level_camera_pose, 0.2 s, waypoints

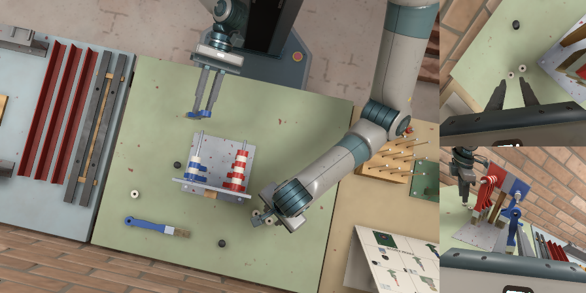R -55 972 202, -29 31 -90, -92 -36 17, 22. L 149 1100 -82, -3 98 -22, -63 15 76, 38. Base. Camera 1166, -1 99 11, 100 1 0
R486743301471531410408464517022 L537775229497598478437515576038 B500500500

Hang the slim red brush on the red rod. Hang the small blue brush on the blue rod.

R490742298477526406403493522000 L536775224498600496464503593038
